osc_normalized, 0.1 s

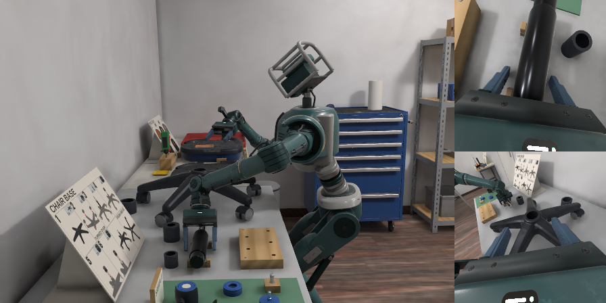R 434 -60 1007, 25 89 -37, 96 -27 1, 84. L 358 559 760, -11 57 -82, 98 19 0, 80. Base. Camera 13 1789 1326, 19 -96 -20, -98 -19 -3

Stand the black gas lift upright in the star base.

[0.000, 0.000, 0.000, 0.000, 0.000, 0.000, -0.53, 0.000, 0.000, 0.000, 0.000, 0.000, 0.000, -0.46, 0.000, 0.000, 0.000]
